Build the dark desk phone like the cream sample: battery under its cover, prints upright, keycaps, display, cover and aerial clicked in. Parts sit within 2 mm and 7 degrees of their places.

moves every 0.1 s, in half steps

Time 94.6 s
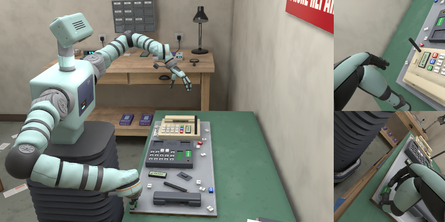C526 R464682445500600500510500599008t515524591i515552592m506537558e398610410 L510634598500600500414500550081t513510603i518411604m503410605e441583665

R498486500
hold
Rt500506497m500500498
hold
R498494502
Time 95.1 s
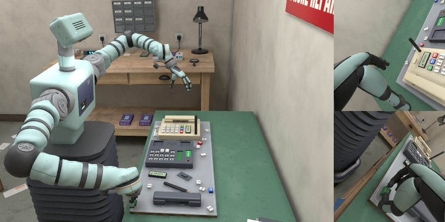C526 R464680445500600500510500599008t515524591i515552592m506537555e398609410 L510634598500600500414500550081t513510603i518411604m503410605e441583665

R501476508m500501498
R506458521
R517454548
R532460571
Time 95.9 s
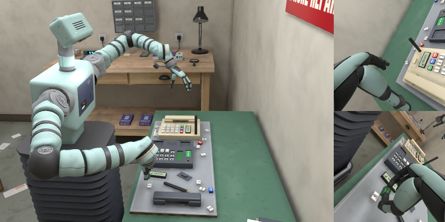C526 R476670471498600500510500599009t515524591i515552592m506538553e414615414 L510634598500600500414500550081t513510603i518411604m503410605e441583665

R543496602500500500500
R543496602e584528547
R543498602502500500500e581526554
R543498602e581524562
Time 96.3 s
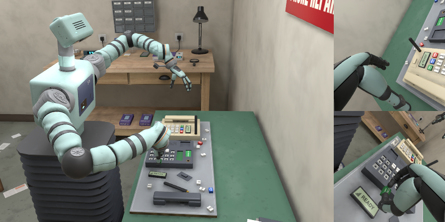C526 R485670491498600500510501600009t515524591i515552592m506538553e432622424 L510634598500600500414500550081t513510603i518411604m503410605e441583665

R543500600502500500500
R540500596
R534504583500502500500
R526510564
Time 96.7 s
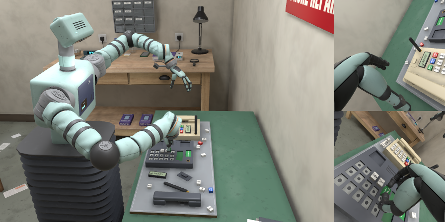C526 R495670512497600500510500600009t515524591i515552592m506538553e447625439 L510634598500600500414500550081t513510603i518411604m503410605e441583666

R515516538
R505522515
R500516502502500500500
hold
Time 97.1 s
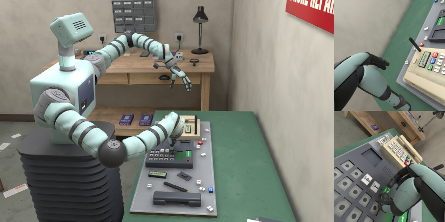C526 R498675520496600500510500599009t515524591i515552592m506538553e450628444 L510634598500600500414500550081t513510603i518411604m503410605e441583666

hold
hold
hold
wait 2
R497496496
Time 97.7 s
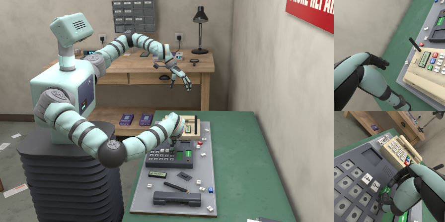C526 R498675520497600500510500599009t515524591i515552592m506538553e450628444 L510634598500600500414500550081t513510603i518411604m503410605e441583666

hold
hold
hold
R500502500
R500504500
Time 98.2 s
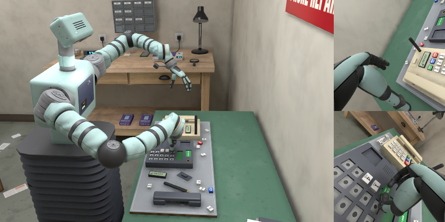C526 R498675520497600500510500599009t515524591i515552592m506538553e449629444 L510634598500600500414500550081t513510603i518411604m503410605e441583666

R500504498
R498504498
R498502500
R498502500
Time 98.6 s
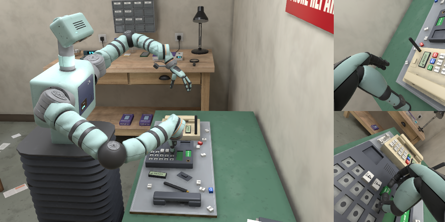C526 R499676520496600500510500599009t515524591i515552592m506538553e449629444 L510634598500600500414500550081t513510603i518411604m503410605e441583666

hold
hold
hold
Rt500503498i501496498
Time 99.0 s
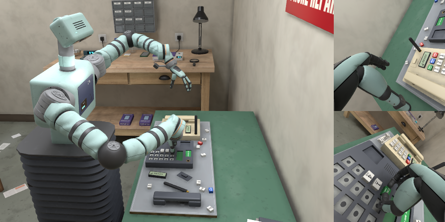C526 R499677520497600500510500599009t515524591i515552592m506538553e449630444 L510634598500600500414500550081t513510603i518411604m503410605e441583666

Rt499500500i500499500
Rt500499500i500501500
Rt500498500i500502500
Rt500497500i500503500
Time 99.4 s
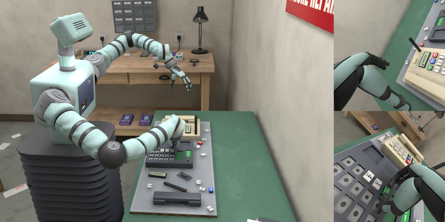C526 R499677520497600500510500599010t515523591i515552592m506538553e449630444 L510634598500600500414500550081t513510603i518411604m503410605e441583666

Ri499506500m500499503
Rt499499500m500500505
Ri500503499m500500505
R498492498m500500505
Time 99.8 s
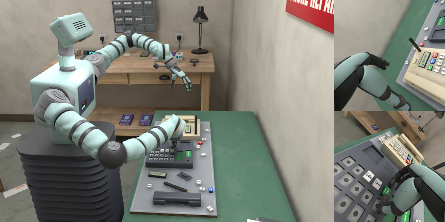C526 R499677520497600500510500599014t514521591i514558592m506538557e449630444 L510634598500600500414500550081t513510603i518411604m503410605e441583666

R498482498m500499504
R502476498m500499504
R508474497
R510478498
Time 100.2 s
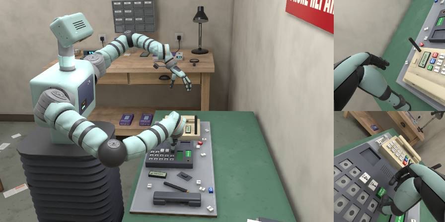C526 R500673519497600500510500599014t514521591i515558591m506536562e450627444 L510634598500600500414500550081t513510603i518411604m503410605e441583666

hold
hold
hold
R496502499t501505499i500495500
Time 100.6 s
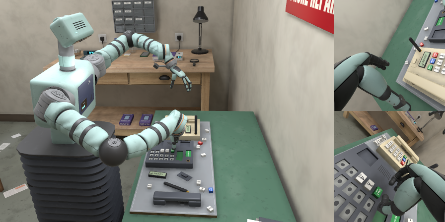C526 R500672519497600500510500599014t514521591i515558591m506536562e451627444 L510634598500600500414500550081t513510603i518411604m503410605e441583666

R494506499
R494506499
R494506499i500495500
R494508499t500501500i500495500
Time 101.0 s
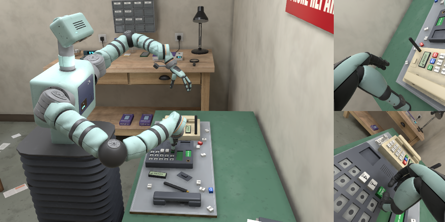C526 R499674519497600500510500599006t515526590i515552592m506536562e450628444 L510634598500600500414500550081t513510603i518411604m503410605e441583666

R492508499t500501500i501495500
R494506499t500502500i501495500
R496506499t500503500i501495500
R498510500t500503500i500495500
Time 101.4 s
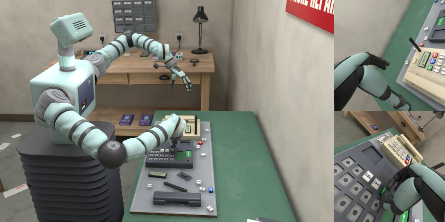C526 R499676519497600500510500599002t515527590i516546592m506536562e449629444 L510634598500600500414500550081t513510603i518411604m503410605e441583666

R498514500t500504500i500496500
R498514498t500504500
R497518496t500503501
R499518496t500502501
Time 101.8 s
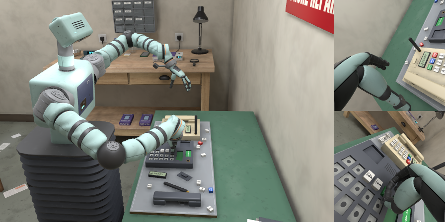C526 R499677520497600501510500599000t514532589i516541590m506536562e449630444 L509634598500600500414500550081t513510603i518411604m503410605e441583666

R499514496t500502502
R501502496
R501486496t500503502
R506470497t500503501
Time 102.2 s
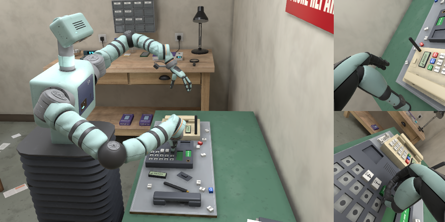C526 R499676519496600500510500599000t514533591i516543592m506537562e450630444 L510634598500600500414500550081t513510603i518411604m503410605e441583665

R508462499t501502498i501497498
R502472500t502508494i502491494m500500498
Rt502513491i503487490m500500497
R498496498t502515491i503486490
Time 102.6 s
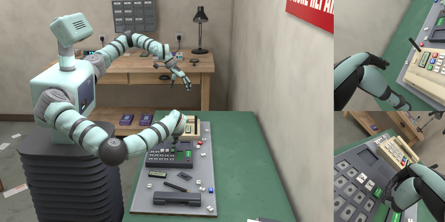C526 R500671519497600500510500599000t515534590i516542591m506537560e451627444 L509634598500600500414500550081t513510603i518411604m503410605e441583666

Rm500500497
Rm500500497
Rt502511493i502490493
R495490493500504500500t502508494i502493494
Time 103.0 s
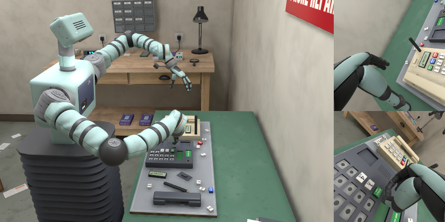C526 R500672519497600500510500599000t514534590i516542591m506537557e451627444 L510634598500600500414500550081t513510603i518411604m503410605e441583666

R488478482500510498500t500500498i500502498m500500502
R481474463500520498500t500491500i499512500m499500505
R471480444500534500500t499486502i498516501
R468488435500546500500t500488502m500499503
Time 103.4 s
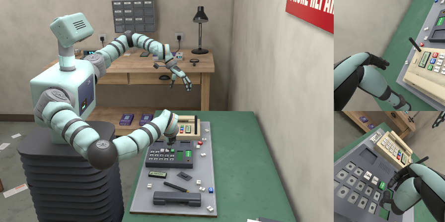C526 R496667510498600500531500595007t514525591i515553591m505536561e444623435 L510634598500600500414500550081t513510603i518411604m503410605e441583666

R465492431500554500500t500493500m500500501
R465494431500558500500m500500501
R468494435500560498500t500500499
R468496437500560498500i500499500
